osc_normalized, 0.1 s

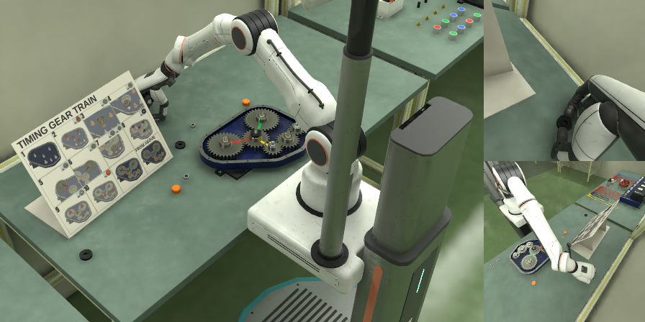R 802 1 -4, -7 12 -99, 86 51 0, 14, tips 25 42 153, 25 91 155, 9 63 90, -14 59 80, -31 59 73. Base. Camera -570 1009 1322, 51 -54 -67, -73 -68 0

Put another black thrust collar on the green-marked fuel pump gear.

[-0.004, -0.001, 0.024, 0.000, 0.000, 0.000, 1.00, 0.000, 0.000, 0.000, -0.001, -0.010, -0.003, 0.000, 0.000, 0.000, 0.000, 0.000, 0.000, 0.000, 0.000, 0.000, 0.000, 0.000, 0.000]
